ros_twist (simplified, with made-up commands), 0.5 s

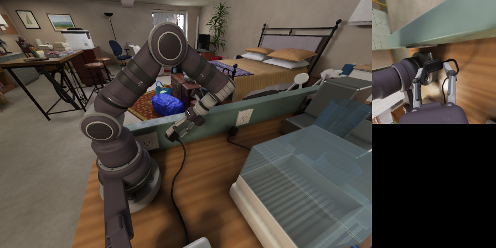R 172 25 130, -56 31 -77, 82 6 -57, 43. Camera 43 -264 401, 39 70 -60, 87 -49 0

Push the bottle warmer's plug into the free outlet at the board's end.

twist: {linear: {x: -0.092, y: 0.008, z: -0.062}, angular: {x: 0.00, y: 0.67, z: -0.21}}
gripper: {position: 0.034}
